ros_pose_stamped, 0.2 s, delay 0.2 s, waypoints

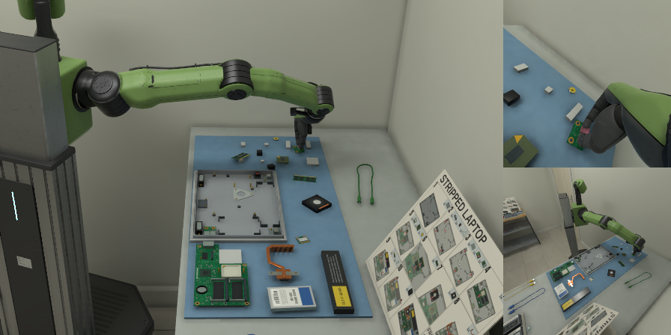R 439 -615 34, -1 4 -100, 86 51 1, 4, tips 15 33 124, 16 59 125, 7 44 69, -10 40 60. Base. Camera -1344 -1039 978, 83 27 -49, 33 -94 4
pose: {position: {x: 0.4386, y: -0.6150, z: 0.0339}, orientation: {x: -0.496, y: -0.868, z: -0.013, w: 0.016}}
gripper: {position: 0.0035}
thumb: {thumb_x: 0.0150, thumb_y: 0.0332, thumb_z: 0.1241}
index: {index_x: 0.0158, index_y: 0.0594, index_z: 0.1249}
middle: {middle_x: 0.0066, middle_y: 0.0440, middle_z: 0.0685}
ring: {ring_x: -0.0098, ring_y: 0.0403, ring_z: 0.0603}
base: {forward: 0.0000, left: 0.0000, turn_left: 0.000}

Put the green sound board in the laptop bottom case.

pose: {position: {x: 0.4390, y: -0.6147, z: 0.0503}, orientation: {x: -0.496, y: -0.868, z: -0.019, w: 0.022}}
gripper: {position: 0.0000}
thumb: {thumb_x: 0.0154, thumb_y: 0.0396, thumb_z: 0.1223}
index: {index_x: 0.0162, index_y: 0.0543, index_z: 0.1233}
middle: {middle_x: 0.0066, middle_y: 0.0439, middle_z: 0.0659}
ring: {ring_x: -0.0098, ring_y: 0.0413, ring_z: 0.0586}
